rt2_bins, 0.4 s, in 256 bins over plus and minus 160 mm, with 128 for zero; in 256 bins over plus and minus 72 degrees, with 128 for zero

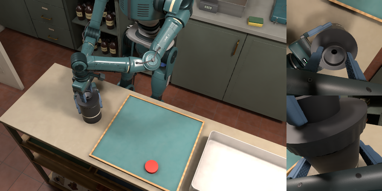R 565 55 917, 54 76 -35, 81 -58 -1, 95. L 564 53 1013, 0 -1 -100, 96 27 0, 50. Base. Camera 1044 696 1932, -53 -36 -77, -57 82 1

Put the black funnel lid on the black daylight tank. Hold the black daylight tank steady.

0 128 128 128 128 128 128 60 128 129 119 128 128 128 165 128 128 128
